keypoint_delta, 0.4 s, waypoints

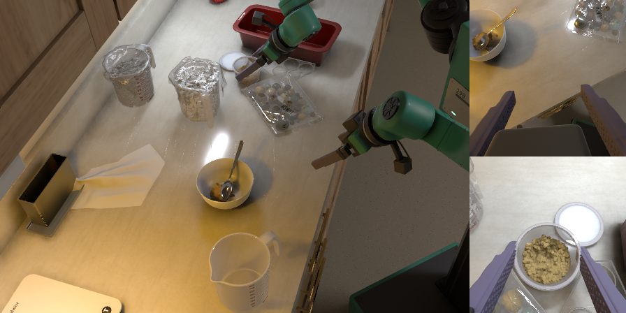R -35 951 1157, -60 74 29, 43 0 90, 70. L 134 854 765, -45 80 40, 67 -1 75, 80. Camera 990, -5 75 66, 100 7 0

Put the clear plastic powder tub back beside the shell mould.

R502497499497501490505501509 L500500500
